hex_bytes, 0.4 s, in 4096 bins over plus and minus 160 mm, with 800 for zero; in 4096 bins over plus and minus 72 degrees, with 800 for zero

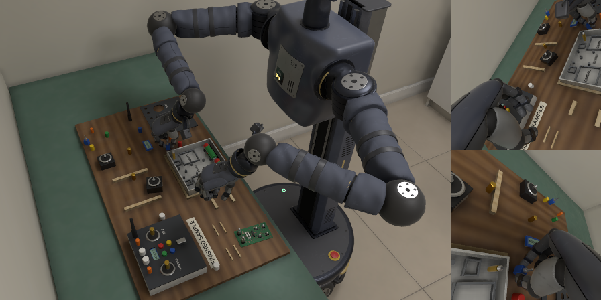R -180 986 1046, 5 98 21, -100 5 1, 2, tips 15 33 124, 16 57 126, 6 44 71, -10 40 62, -21 39 56. L -17 881 747, 0 100 0, 99 0 -17, 23, tips 14 -27 124, 23 -66 125, 7 -65 125, -10 -40 66, -21 -40 59. Base. Camera 1018, 1 69 72, 100 -1 0

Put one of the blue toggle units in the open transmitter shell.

7D47D66AC7F57FD7C8FFF8008008008008008008018027DF8017FF7E37F88037E9800800800800800800C33800800800800800800800800800800800800800800800800800800
